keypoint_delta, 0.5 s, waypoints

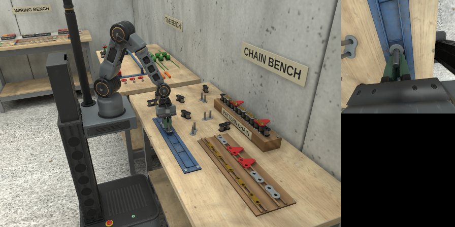R -43 722 1213, 8 97 -22, -95 0 -32, 10. Base. Camera 770, -2 47 88, 100 4 0

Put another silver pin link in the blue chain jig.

R511504468474507546493507552 B500500500
